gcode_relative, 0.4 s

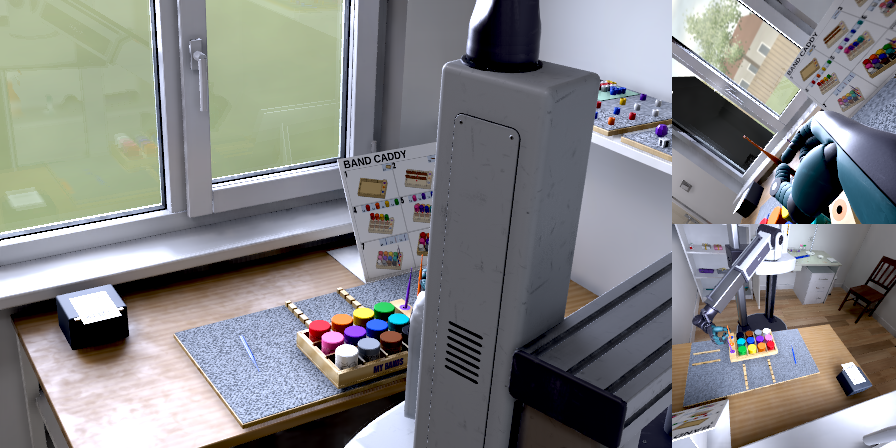R 537 -465 145, 54 83 12, 83 -55 6, 0, tips 18 38 104, 19 55 103, 7 34 79, -8 29 71, -17 31 63. Base. Camera -476 795 1000, 64 -65 -41, -70 -71 3

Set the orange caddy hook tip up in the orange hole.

G91 G1 X11.0 Y-2.4 Z-2.5 A0.4 B0.6 C0.5 S0.0
